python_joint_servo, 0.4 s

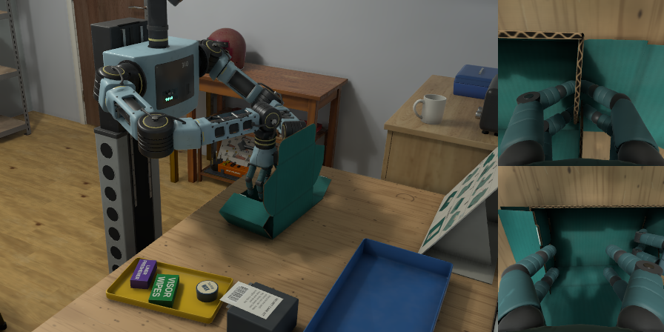R joints 75 28 -78 89 78 -92 -26, 498 -84 113, 0 4 -100, 7 100 4, 65, tips 19 -41 131, 19 41 131, -19 41 131, -19 -41 131. L joints 53 17 -62 78 52 -95 -44, 509 77 16, 0 0 -100, 6 100 0, 0, tips 18 3 129, 19 -11 125, -19 -6 124, -19 8 124. Torso joints 638. Base. Camera 1129 -1274 798, -45 79 -42, 86 51 3
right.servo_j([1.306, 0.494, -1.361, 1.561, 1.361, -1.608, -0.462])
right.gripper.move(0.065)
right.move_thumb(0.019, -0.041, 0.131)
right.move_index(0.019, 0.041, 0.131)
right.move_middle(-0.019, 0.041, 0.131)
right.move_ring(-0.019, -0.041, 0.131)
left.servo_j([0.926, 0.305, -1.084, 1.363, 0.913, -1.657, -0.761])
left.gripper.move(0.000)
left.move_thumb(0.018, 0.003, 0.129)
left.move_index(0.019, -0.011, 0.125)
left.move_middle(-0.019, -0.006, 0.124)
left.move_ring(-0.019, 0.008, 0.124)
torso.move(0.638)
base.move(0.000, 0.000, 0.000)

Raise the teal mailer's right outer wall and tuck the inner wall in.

right.servo_j([1.112, 0.928, -1.141, 1.564, 1.722, -1.330, -0.970])
right.gripper.move(0.052)
right.move_thumb(0.019, -0.034, 0.131)
right.move_index(0.019, 0.034, 0.131)
right.move_middle(-0.019, 0.035, 0.131)
right.move_ring(-0.019, -0.034, 0.131)
left.servo_j([0.916, 0.299, -1.091, 1.335, 0.907, -1.634, -0.773])
left.move_thumb(0.018, -0.005, 0.125)
left.move_index(0.019, -0.001, 0.121)
left.move_middle(-0.019, 0.003, 0.119)
left.move_ring(-0.019, -0.003, 0.119)
